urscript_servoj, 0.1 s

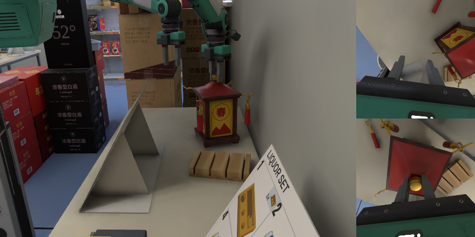R joints 91 -7 -125 54 -67 63 29, 686 71 254, 1 -1 -100, 43 -90 1, 27. L joints 83 47 -100 108 81 -77 104, 547 217 297, -1 -1 -100, 66 -75 1, 48. Torso joints 890. Base. Camera 321 -1038 528, 18 92 -35, 98 -20 -4
servoj([1.5952, -0.1139, -2.1897, 0.9379, -1.1674, 1.0940, 0.5028]) # right
rq_move(193) # right
servoj([1.4537, 0.8148, -1.7446, 1.8778, 1.4193, -1.3392, 1.8076]) # left
rq_move(145) # left
set_torso([0.890])
set_base([0.000, 0.000, 0.0000])

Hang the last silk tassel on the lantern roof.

servoj([1.5926, -0.1146, -2.1912, 0.9376, -1.1696, 1.0944, 0.5030]) # right
rq_move(255) # right
servoj([1.4534, 0.8155, -1.7449, 1.8797, 1.4182, -1.3387, 1.8089]) # left
